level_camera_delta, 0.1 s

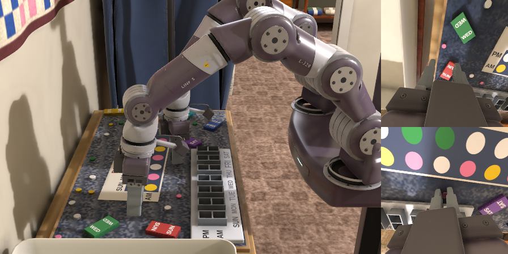R -38 647 1174, -1 100 0, -27 0 96, 13. L -114 576 848, -9 100 -1, 0 1 100, 40. Base. Camera 1466, 0 43 90, 100 0 0

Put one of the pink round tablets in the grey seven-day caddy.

R527477501500500500499 L500500500 B500500500
